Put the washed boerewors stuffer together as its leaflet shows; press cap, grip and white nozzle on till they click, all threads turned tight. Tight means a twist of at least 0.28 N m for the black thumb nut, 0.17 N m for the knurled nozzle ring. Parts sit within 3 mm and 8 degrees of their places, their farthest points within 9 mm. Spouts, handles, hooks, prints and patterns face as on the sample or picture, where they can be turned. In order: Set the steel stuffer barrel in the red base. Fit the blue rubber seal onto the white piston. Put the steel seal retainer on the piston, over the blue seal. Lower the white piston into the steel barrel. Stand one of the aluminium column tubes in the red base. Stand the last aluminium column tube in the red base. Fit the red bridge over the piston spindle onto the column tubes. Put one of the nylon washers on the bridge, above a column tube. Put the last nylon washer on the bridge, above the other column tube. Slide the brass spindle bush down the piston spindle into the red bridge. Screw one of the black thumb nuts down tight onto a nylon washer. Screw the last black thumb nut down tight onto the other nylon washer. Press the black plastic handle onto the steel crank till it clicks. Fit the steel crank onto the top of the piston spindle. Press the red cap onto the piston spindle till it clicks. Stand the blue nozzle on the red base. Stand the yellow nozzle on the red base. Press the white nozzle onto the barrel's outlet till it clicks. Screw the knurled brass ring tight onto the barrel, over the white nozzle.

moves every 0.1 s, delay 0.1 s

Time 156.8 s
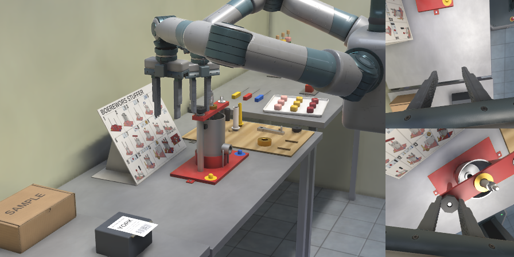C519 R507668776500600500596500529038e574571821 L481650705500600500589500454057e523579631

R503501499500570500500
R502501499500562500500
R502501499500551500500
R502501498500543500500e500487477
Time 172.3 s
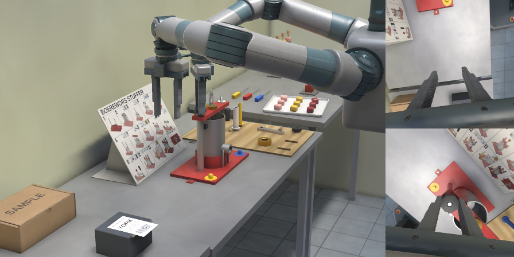C519 R507668776500600500490500600038e573580827 L481650705500600500589500454057e523579630

R502499500500568499500
R502499500500568499500
R502499500500568499500
R502499500500568499500
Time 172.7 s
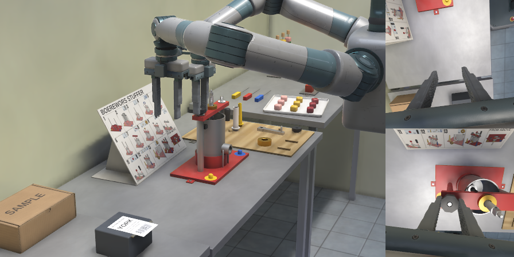C519 R507668776500600500563500578038e573574823 L481650705500600500589500454057e523579631

R502499500500568500500
R502499500500568500500
R502499500500569500500
R502499500500569500500
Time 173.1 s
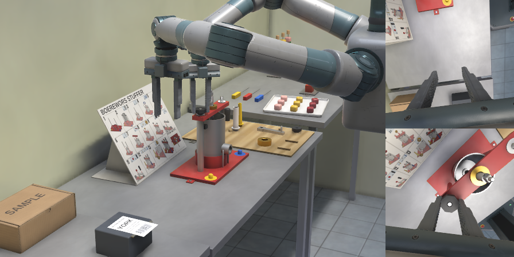C519 R507668776500600500599500511038e574568819 L481650705500600500589500454057e523579631

R502499500500568500500
R502499500500564500500e500486477
R502499500500546500500
R502499500500526500500
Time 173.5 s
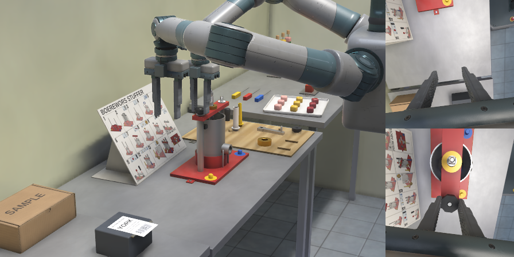C519 R507668776500600500579500438038e575562813 L481650705500600500589500454057e523579631

hold
hold
hold
hold
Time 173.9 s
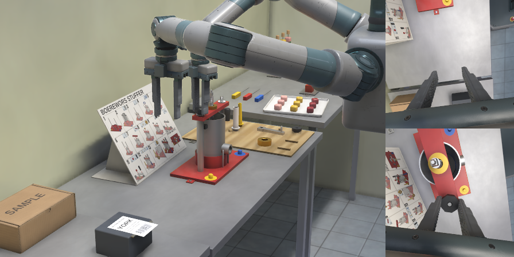C519 R507668776500600500563500422038e575560810 L481650705500600500589500454057e523579631

R502499500499500500514
hold
hold
R501499501
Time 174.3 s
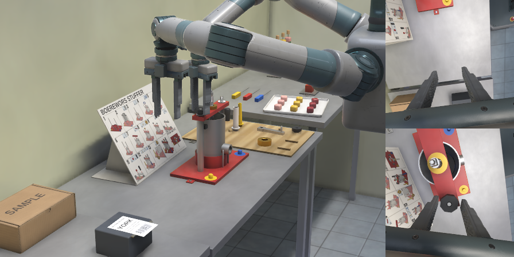C519 R507668776500600500563499422052e575561810 L481650705500600500589500454057e523579631

R501499501500487500500
R501499500500465500500
R501499500500445500500
R501499501500433500500
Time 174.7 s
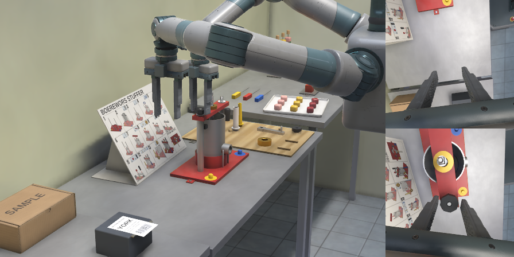C519 R507668776501600500578499438052e575562812 L481650705500600500589500454057e523579631

R501499501500429501500
R501499501500428501500
R502499501500428501500
R502499500500428500500
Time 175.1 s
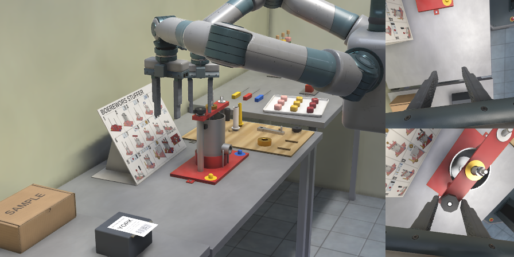C519 R507668776500600500599500513052e574568818 L481650705500600500589500454057e523579631

R502499501500428500500
R501500501500427500500
R501499501500427500500e496519509
R501499501500427500500
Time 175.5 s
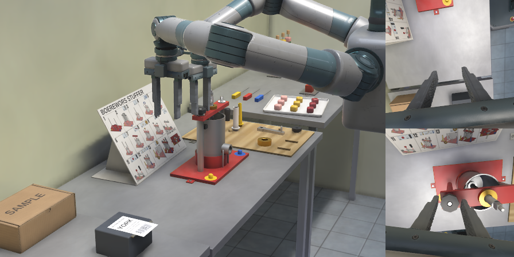C519 R507668776501600500557499582052e573575824 L481650705500600500589500454057e523579631

R501499500500428500500
R502499500500428500500
R502499500499428500500
R502499501499427500500
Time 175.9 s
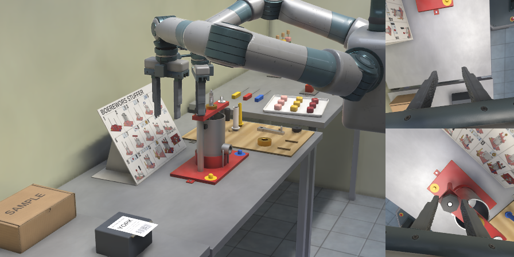C519 R507668776500600501478499598052e572580827 L481650705500600500589500454057e523579631

R502499501500427500500e497517505
R501500500500427500500
R502499500500427500500
R501499500500428500500e498514503
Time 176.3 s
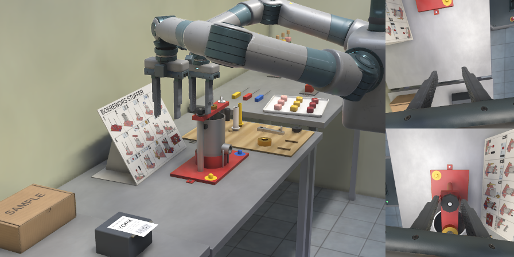C519 R507668776500600500413500549052e572585830 L481650705500600500589500454057e523579631

R501499501500428500500
R501500501500427500500
R502499500500427500500
R502499501500427500500
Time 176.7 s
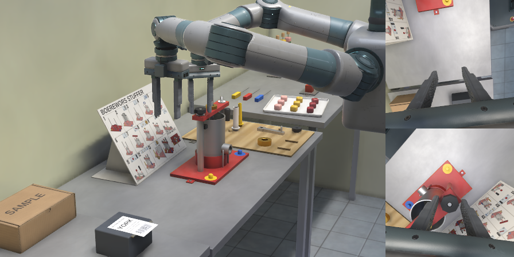C519 R507668776500600500405500469052e572589831 L481650705500600500589500454057e523579631

R502499500500428500500e497512500
R501499501500428500500
R501499500500437500500
R502500500500454500500
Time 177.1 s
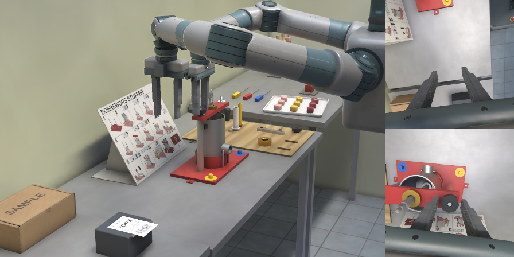C519 R507668776500600500458500409052e571593832 L481650705500600500589500454057e523579631

R502500500500473500500
R502499500
hold
hold
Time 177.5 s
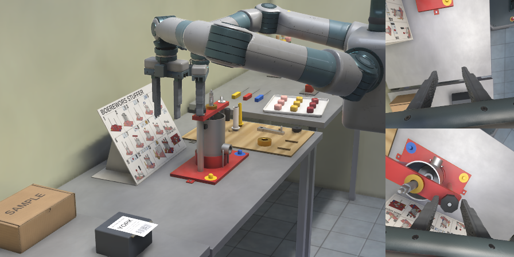C519 R507669776500600500489500401052e571595833 L481650705500600500589500454057e523579631

R501499500500500500460
R501499501500500500460
R501499500500500500462
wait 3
R501499500500521500500
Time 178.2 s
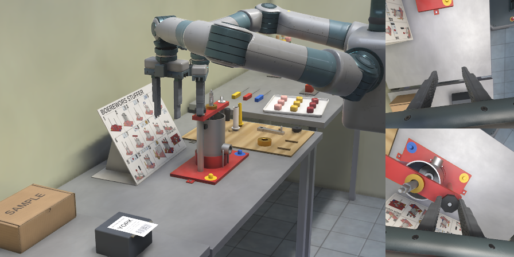C519 R507669776500600500490500401038e571595833 L481650705500600500589500454057e523579631

R501499500500543500500e500492496
R501499500500560500500
R501499500500566500500
R501499500500567500500
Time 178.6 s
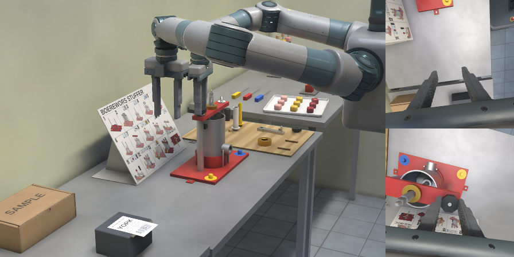C519 R507669776500600500454500411038e571593832 L481650705500600500589500454057e523579631

R501499500500568500500
R502499500500568500500
R502499501500568500500
R502499501500568500500
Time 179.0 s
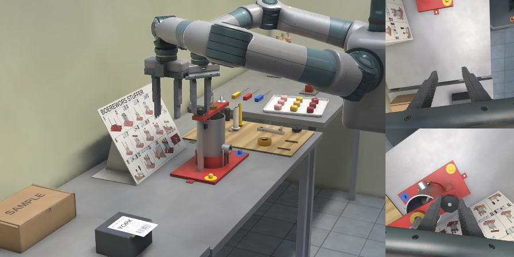C519 R507669776500600500405500468038e571590831 L481650705500600500589500454057e523579631

R502499501500568500500e499489493
R502499500500568500500
R502499500500568500500
R502499500500568500500
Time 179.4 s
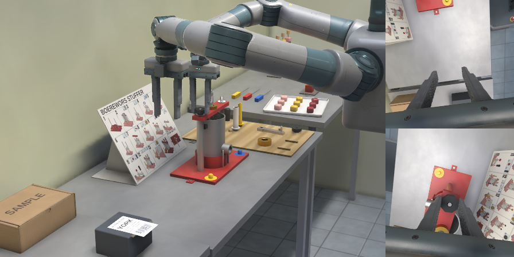C519 R507669776500600500410500544038e572586830 L481650705500600500589500454057e523579630

R502499500500568500500
R502499500500568500500
R502499500500568500500e499487489
R502499500500568500500
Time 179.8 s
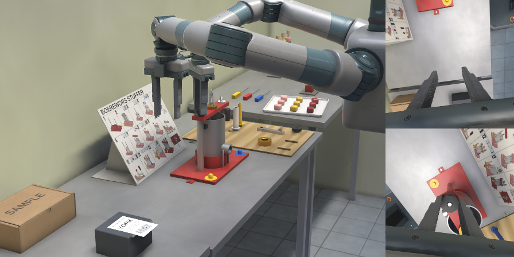C519 R507669776500600500467500594038e572582828 L481650705500600500589500454057e523579631

R502499500500568500500
R502499500500568500500
R502499500500568500500
R502499500500568500500
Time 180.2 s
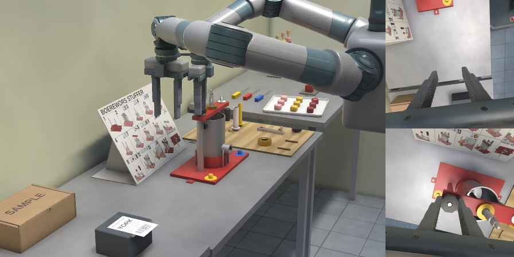C519 R507669776500600500543500590038e573577825 L481650705500600500589500454057e523579631

R502499500500566500500e500485485
R502499500500558500500
R502499500500549500500
R502499500500543500500
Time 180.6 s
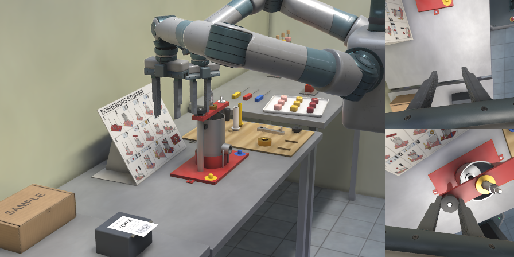C519 R507669776500600500593500538038e573571821 L481650705500600500589500454057e523579631

R502499500500539500500
R502499500500499500500
hold
hold
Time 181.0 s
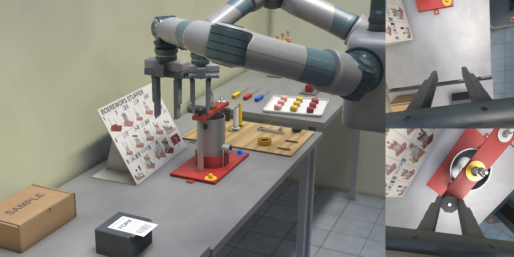C519 R507669776500600500600500504038e574569819 L481650705500600500589500454057e523579631

hold
hold
R502499500500494500514
hold
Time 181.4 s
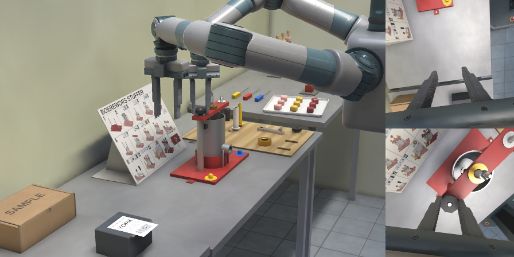C519 R507669776500600500599500513038e574569820 L481650705500600500589500454057e523579631

hold
R501499501500498500500
R501499501
hold
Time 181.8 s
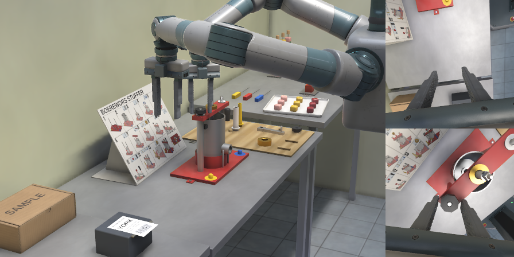C519 R507669776500600500599500517052e574570820 L481650705500600500589500454057e523579631

hold
R502492501500498500500
R502485501500496500500
R504472503500491500500
R509464505500487500500
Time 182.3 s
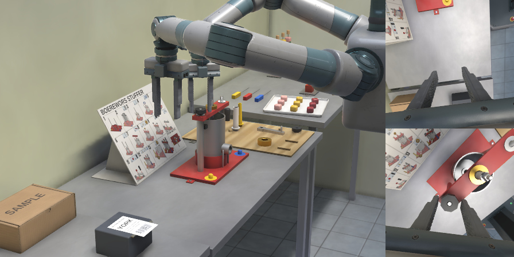C519 R507667776500600500598500519052e574569820 L481650705500600500589500454057e523579631

R517464510500483500500
R527471516500480500500
R537485524500478500500
R547498530499477500500
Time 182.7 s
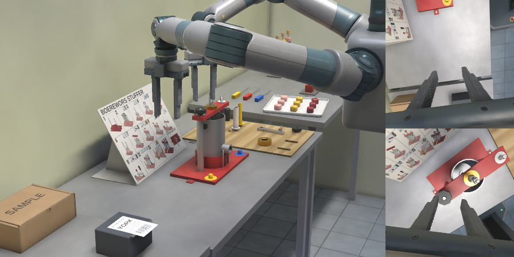C519 R511656779500600501594500535052e579563825 L481650705500600500589500454057e523579631

R554509534500477500500
R557514536500477499500
R558516537500476499500e534502547
R558517538500476499500e536504546
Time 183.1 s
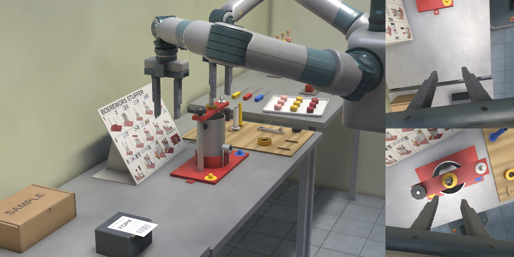C519 R527658789499600500581500559052e590560840 L481650705500600500589500454057e523579631

R557517539500476499500
R556517540500476499500
R554518542500476499500
R551518544500476499500
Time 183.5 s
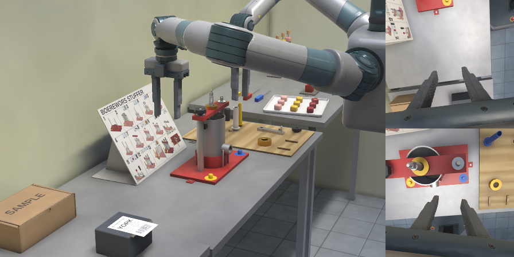C519 R546663802500600500562500579052e603562856 L481650705500600500589500454057e523579630

R549518545500476500500e546518542
R547518545500476500500e548519539
R546517545500476500500e552528541
R546517545500476499500e554537541
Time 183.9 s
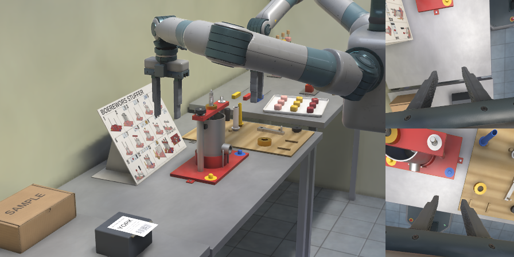C519 R562670817499600500538500593052e618567871 L481650705500600500589500454057e523579630

R545518546500476499500
R545518547501476499500e560541534
R544518547501476500500e562540528
R543518547501476500508e564538523
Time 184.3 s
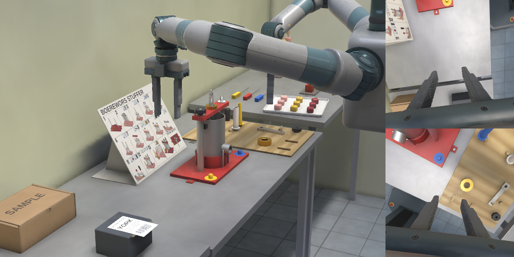C519 R576676832500600499511501599052e638579884 L481650705500600500589500454057e523579630

R540518548500476500500e564539518
R538518549500476499500e563541514
R536518550500476499500e561536509
R534518551501475500500e555529503
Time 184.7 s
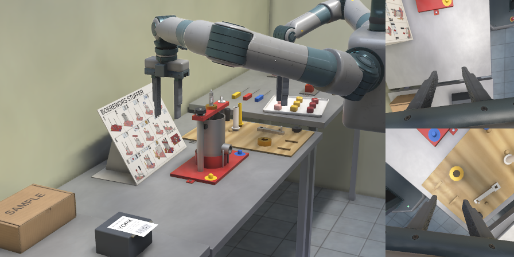C519 R590682848500600499483501599060e660593891 L481649705500600500589500454057e523579631

R532517552501475500500e552523500
R531517552501475500500
R530518552501476500500
R528521551501476500500
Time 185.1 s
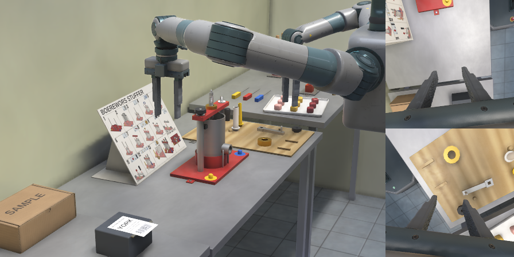C519 R600688865500600499456501590060e680602891 L481649705500600500589500454057e523579631

R525528546501476500500
R522535539501476500500
R517543529501477499500
R511546519501479500500e499514501
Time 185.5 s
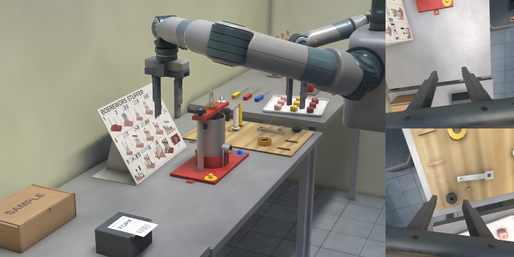C519 R609697881500600499433500574060e691608890 L481649705500600500589500454057e523579631

R506540510501484500500e494512502 Le498503502
R503529504501490500500
R501516501500495500500
R501507499
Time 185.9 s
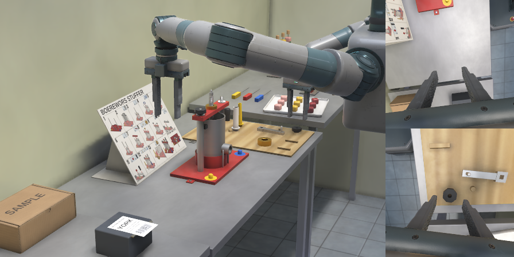C519 R612711886501600500420500560060e691612890 L481649705500600500589500454057e523580631

hold
hold
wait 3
R500499498
R499499498
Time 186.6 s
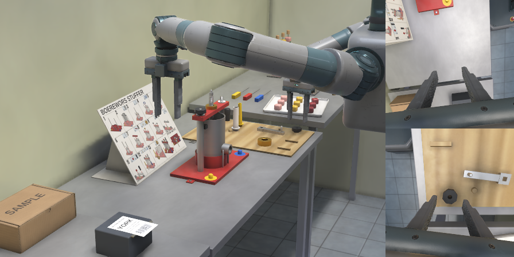C519 R612713886501600500419501558060e690613890 L481650705500600500589500454057e523580631

hold
hold
hold
R501505499
R501513499
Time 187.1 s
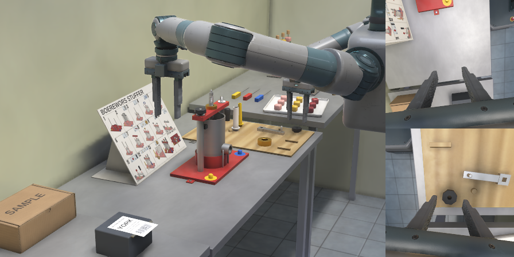C519 R611713886501600500419501558060e690613890 L481650705500600500589500454057e523580631

R501522499
R501527499
R501524499
R501518499
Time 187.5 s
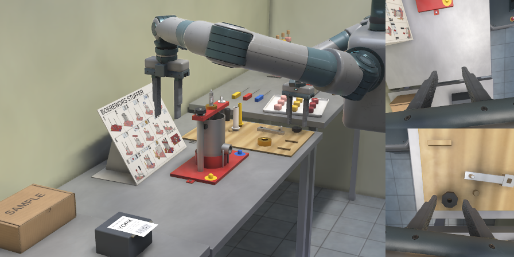C519 R611719885501600500419501558060e687614891 L481649705500600500589500454057e523580631

hold
R501504499
hold
R500500499501500501460
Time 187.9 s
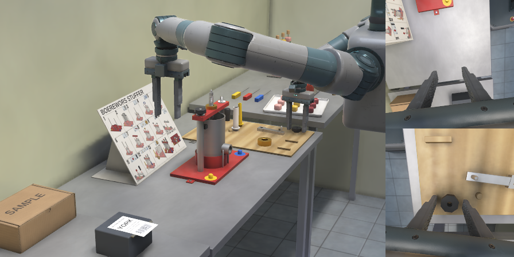C519 R611724885501600500419501558060e686615891 L481649705500600500589500454057e523580631

R500499499501500501460
R501499499500500500460
R501499499500500500490
R501499500500500500490
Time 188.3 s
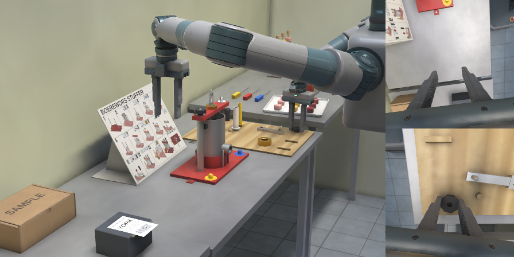C519 R611724885500600500419500558038e686615891 L481649705500600500589500454057e523580631

R500499500500500500490
hold
hold
hold
hold
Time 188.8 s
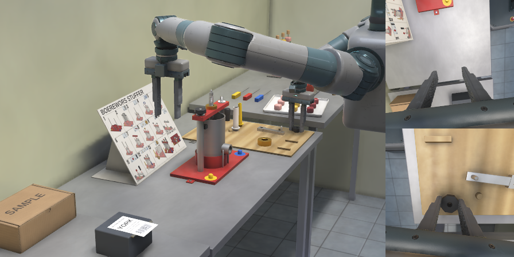C519 R611724885500600500419500558038e686615891 L481650705500600500589500454057e523580631

hold
R501492499500498500500
R500485498500497500500
R498470497500493500500
R494458494500489500500
R486448487500485500500
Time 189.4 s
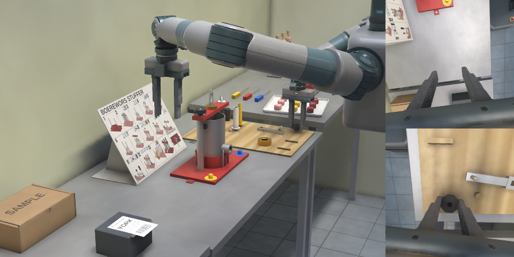C519 R611720885500600500417500555038e687614891 L481650705500600500589500454057e523580631

R478446480500482500500e486485503 Le499501502
R468450472500480500500
R461457466500480500500
R456463462500480499500
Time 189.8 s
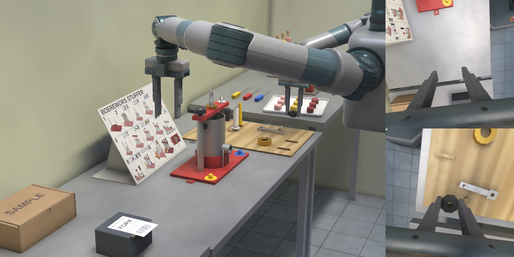C519 R604703880500600500408500539038e685610891 L481649705500600500589500454057e523580631

R454466460500480500500
R453466459500480500500e441478501
R454466459500480500500e441476498
R454466459500480500500e438476494
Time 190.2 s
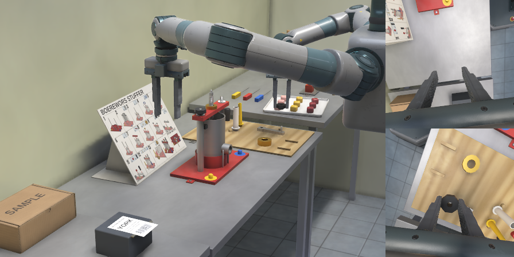C519 R589691867500600501401500516038e668604892 L481650705500600500589500454057e523580631

R454467460500480500500e439477491
R453467459500480500500e439478488
R453467459500480501500e441478485
R453467459500480501500e442478482
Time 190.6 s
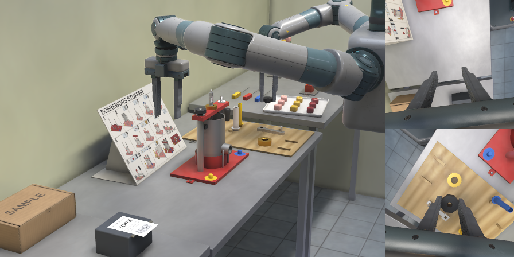C519 R574681854501600501400501493038e649596890 L481650705500600500589500454057e523580631

R454467460499480501500
R454467460499480500500
R454467460500480500500
R454467459500480500500
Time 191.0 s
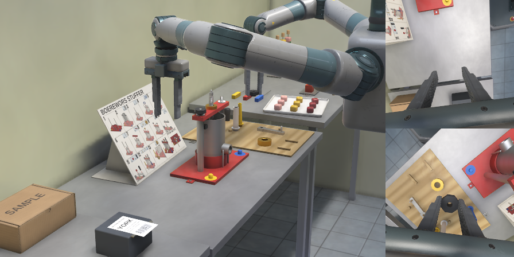C519 R558670841500600501404500471038e630589884 L481650705500600500589500454057e523580630

R454467460500480501500e448482468
R454467460500480501500
R455468461500480501500
R460475465500481501500
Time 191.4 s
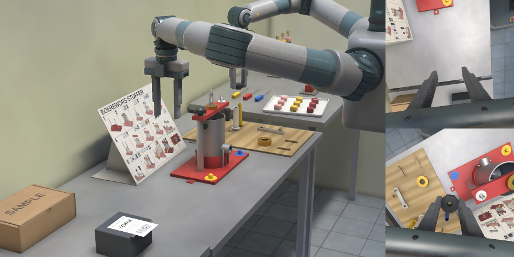C519 R542659828500600501414501449038e613583874 L481650705500600500589500454057e523580630

R467485471500483501500
R476501479500485500500
R484514486500487500500
R491520492500490500500
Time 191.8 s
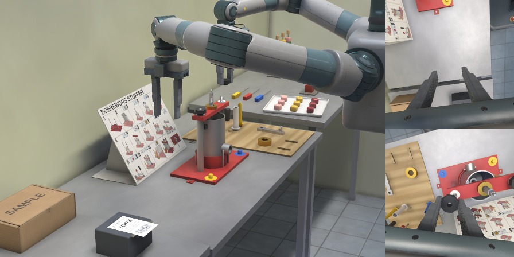C519 R530653817500600501426501433038e601581865 L481650705500600500589500454057e523580630

R497519496499493501500
R500513499
hold
hold
